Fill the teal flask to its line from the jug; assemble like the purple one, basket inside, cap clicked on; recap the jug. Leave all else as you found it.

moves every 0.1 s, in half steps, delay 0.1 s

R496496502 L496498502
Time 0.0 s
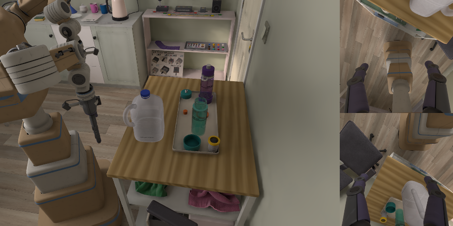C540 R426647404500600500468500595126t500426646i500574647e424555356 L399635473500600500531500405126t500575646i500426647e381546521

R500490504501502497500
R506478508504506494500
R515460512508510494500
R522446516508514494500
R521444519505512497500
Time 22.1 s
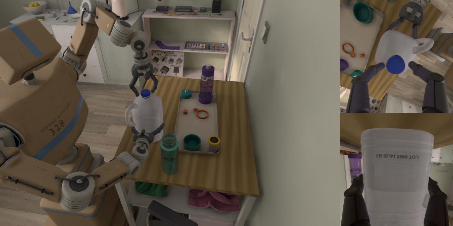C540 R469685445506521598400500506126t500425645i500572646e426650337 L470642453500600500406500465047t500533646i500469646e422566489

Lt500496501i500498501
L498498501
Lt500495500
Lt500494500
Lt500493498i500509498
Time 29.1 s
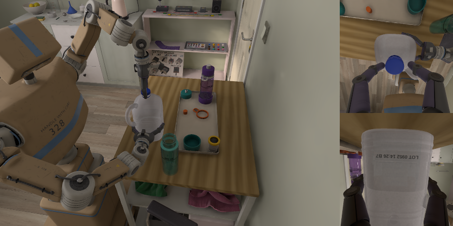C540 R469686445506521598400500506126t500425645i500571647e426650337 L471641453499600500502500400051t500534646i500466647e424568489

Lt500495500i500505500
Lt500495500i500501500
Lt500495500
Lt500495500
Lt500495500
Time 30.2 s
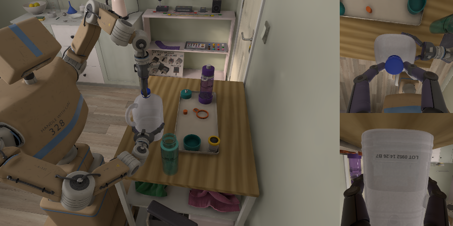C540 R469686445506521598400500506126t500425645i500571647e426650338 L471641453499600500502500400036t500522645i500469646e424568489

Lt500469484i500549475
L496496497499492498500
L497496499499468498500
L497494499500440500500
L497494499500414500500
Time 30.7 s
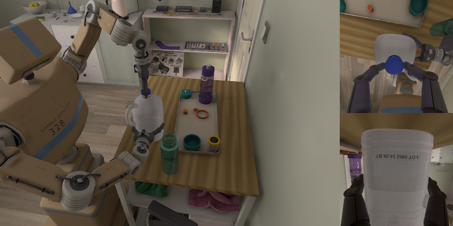C540 R469686445506521598400500506126t500425645i500571647e426650337 L471641453500600500512500401035t500522645i500470646e425568490

L498494501500398500500e512510494
L496494502500390500500e505504493
L496494502500388500500e501502493
L495494503500388500500e499500494
L495494503500386500500e500500496
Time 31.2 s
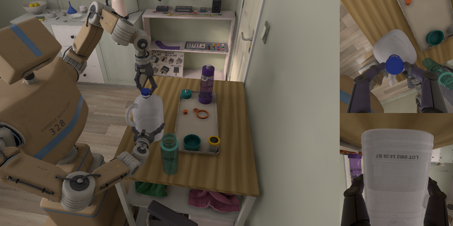C540 R469686445506521598400500506126t500425645i500571647e426650337 L471641454500600500586500449035t500522645i500470646e427569490

L495494503500386500500e503502496
L494494501500388500500e503502496
L494494501500388500500e500500496
L493494499500388500500e503502496
L493494499500390500500e502502495
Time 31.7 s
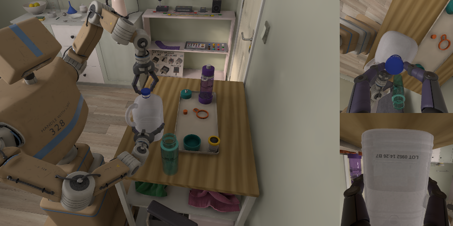C540 R469686445506521598400500506126t500425645i500571647e426650337 L471641455500600500588500548035t500522645i500470646e426569491

L492494497500388500500e499500494
L494494496500388500500e499498494
L494494496500390500500e502500495
L494494496500388500500e502502495
L494494496500388500500e501502493
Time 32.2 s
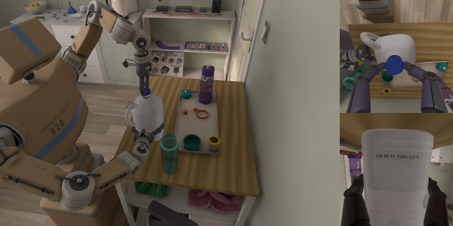C540 R469685445506521598400500506126t500425645i500571647e426650337 L470640455500600500505500600035t500522645i500470646e426569492

L495494494500390500500e501500493
L495494494500390500500e502500490
L496496493500388500500e502502490
L497498495500396500500e503502492
L496496497500414500500
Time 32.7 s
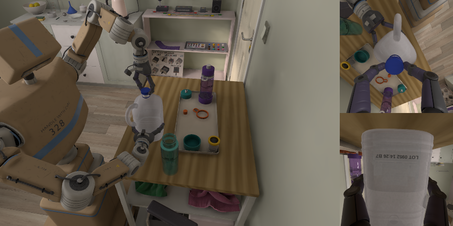C540 R469686445506521598400500506126t500425645i500571647e426650337 L469640454500600500417500556035t500522645i500470646e426569491

L496494500500442500500
L497492499500470500500
L497490499
hold
hold
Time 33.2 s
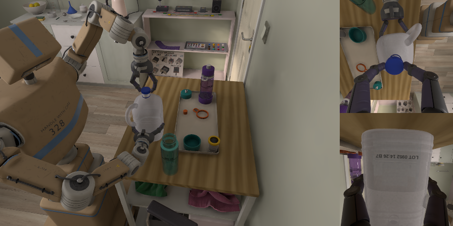C540 R469686445506521598400500506126t500425645i500571647e426650337 L469639454500600500401500512035t500522645i500470646e426569491

hold
hold
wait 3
L496490513500502500500
L495484530500506500500
L494490555500514500500
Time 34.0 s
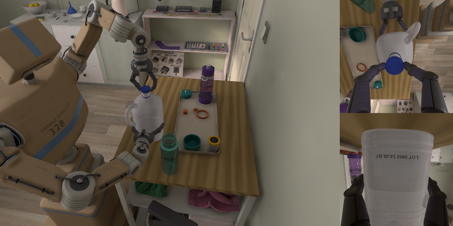C540 R469686445506521598400500506126t500425645i500571647e426650337 L469637456500600500401500514035t500522645i500470646e426569491

L495506577502522499500
L497522598502532499500e488500578
L497532612500544500500e485506584
L500538613500558500500e487512579
L505542601500572500500e497522564
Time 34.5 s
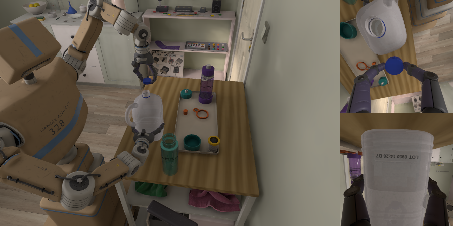C540 R469686445506521598400500506126t500425645i500571647e426650337 L469642480500600499409500542035t500522645i500470646e422568510

L512542579502588499500e509528547
L515540555502600499500e518530531
L516540530502606499500e524530517
L513546511502606499500e527528509
Rt500527506i500464505 L505560497502608499500e532536510
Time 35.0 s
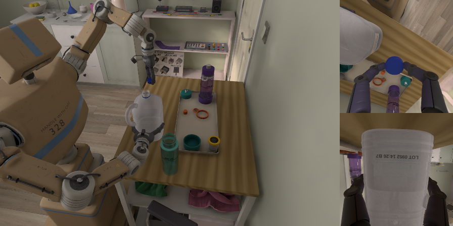C540 R469686445506521598400500506126t500425645i500571647e426650337 L473655497500600499473500596035t500522645i500470646e424575523

L498574487502604499500e537546515
L486594482500594500500e539560523
L477606482499582498500e537568524
L470608486499566498500e535574525
L469606487500554500500e535578520
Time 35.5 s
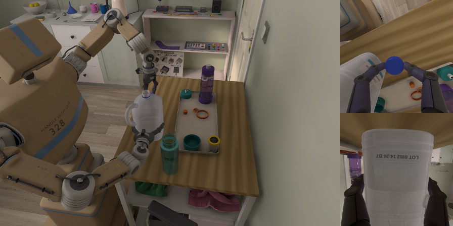C540 R469686445506521598400500506126t500426645i500572647e426650337 L471679494500600500556500583035t500522645i500470646e432588528

L471592488500542500500e531572511
L475574490499530498500
L481552494499520498500
L487534496500514500500
L489524497500510500500e508526503
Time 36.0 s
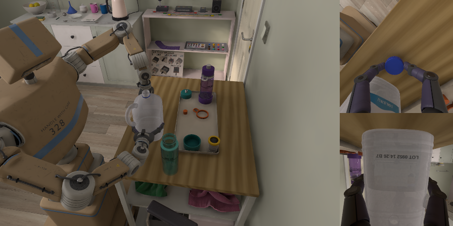C540 R469686445506521598400500506126t500426645i500572647e426650337 L465700492500600500578500562035t500522645i500470646e439604531

L493516499500508500500e505526506
L496508500
hold
hold
Lt500478491i500538485
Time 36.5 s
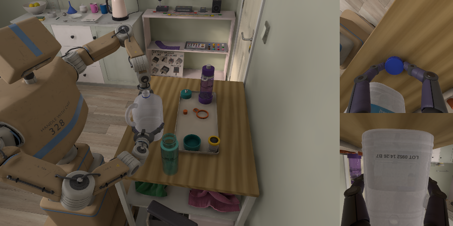C540 R469686445506521598400500506126t500426646i500572647e426650337 L464703492499600500581500558035t500522645i500470646e440608532

Lt500497501i500518498
Lt500536503i500472503
Lt500567490i500440491
Lt500568485i500433486
Lt500549479i500443481
Lt500522485i500472483
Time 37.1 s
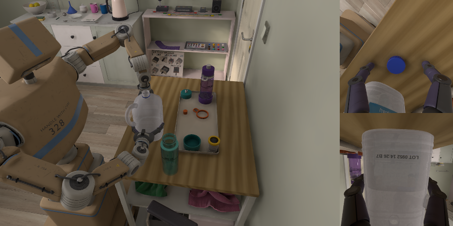C540 R469686445506521598400500506126t500426646i500572647e426650338 L464703492499600500581501558126t500579641i500426645e440608532

hold
hold
hold
hold
L498480496497502499500
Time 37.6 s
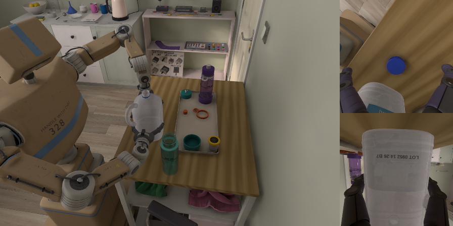C540 R469686445506521598400500506126t500426646i500572647e426650338 L464704492499600500581500558126t500601627i500399629e440608532

L498464496491506500500
L498454496480514501500
L498452496468522503500
L501454493454532501500
L502458490442538496500t500495505i500506504
